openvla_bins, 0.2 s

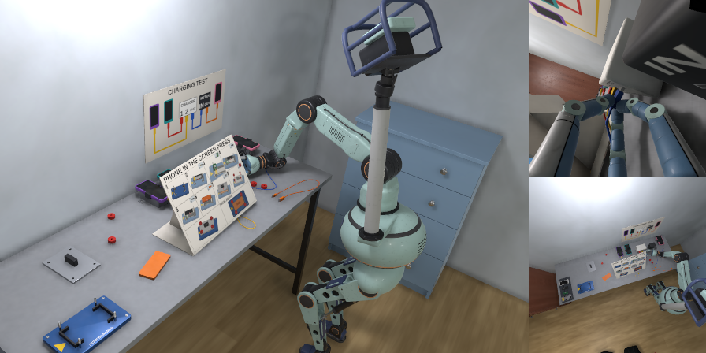R -166 -31 2017, -89 21 -40, 0 89 46, 3, tips 0 -13 147, 2 5 143, -9 5 146. Base. Camera 1072, 11 -85 -51

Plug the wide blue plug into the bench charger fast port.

128 128 128 128 128 128 38 128 128 128 128 128 128 128 128 128 128 128 128
